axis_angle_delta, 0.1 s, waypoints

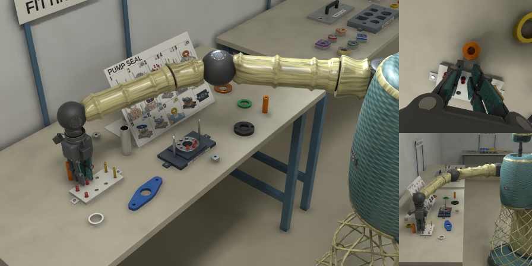R 1023 -99 39, 0 0 -100, -64 -77 0, 21. Base. Camera 632 1157 1112, 1 -81 -58, -100 -1 0

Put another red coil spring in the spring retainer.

position: 0.0 -0.1 -0.2; rotation: 0.64 0.19 0.75 0.5
base: 0.0 0.0 0.1
